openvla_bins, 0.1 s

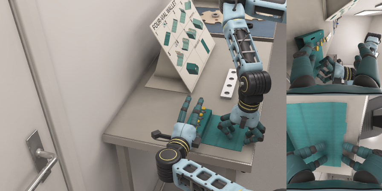R 301 139 1100, -4 78 62, 92 27 -28, 32, tips 19 -24 109, 19 24 109, -19 24 109, -19 -24 109. L 153 71 1054, 39 -48 78, -4 -86 -51, 109, tips 19 66 131, 19 -59 134, -19 -59 133, -19 66 131. Base. Camera 765, -8 -81 -57

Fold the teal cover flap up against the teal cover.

128 126 127 129 128 130 73 128 128 128 128 128 128 128 128 128 128 128 128 128 128 128 128 128 128 255 128 128 128 128 127 128 128 127 128 128 128 128 128 128 128
